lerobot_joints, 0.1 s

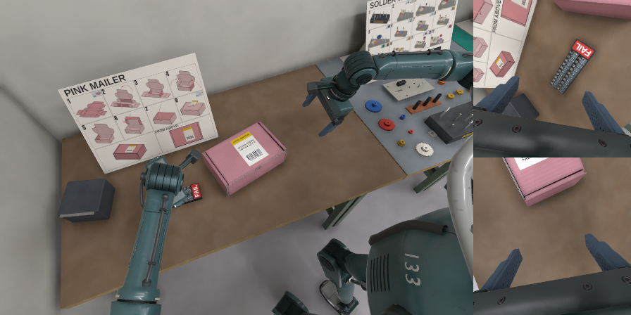R joints 90 64 -85 115 84 -78 -16, 464 -250 961, 27 13 -95, 90 -38 21, 100. L joints 88 44 -86 91 70 -70 -49, 605 204 958, 48 -8 -87, -86 15 -49, 100. Torso joints 361. Base. Camera 232 261 1572, 41 -34 -85, -69 -72 -5
{"right_j1.pos": 89.5, "right_j2.pos": 63.8, "right_j3.pos": -85.0, "right_j4.pos": 115.2, "right_j5.pos": 83.9, "right_j6.pos": -78.4, "right_j7.pos": -16.4, "right_grip.pos": 91, "left_j1.pos": 87.5, "left_j2.pos": 43.6, "left_j3.pos": -85.8, "left_j4.pos": 91.2, "left_j5.pos": 69.7, "left_j6.pos": -69.6, "left_j7.pos": -49.3, "left_grip.pos": 91, "t1.pos": 360.9, "forward.pos": 0.0, "left.pos": 0.0, "turn_left.pos": 0.0}

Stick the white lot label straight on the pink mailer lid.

{"done": true}
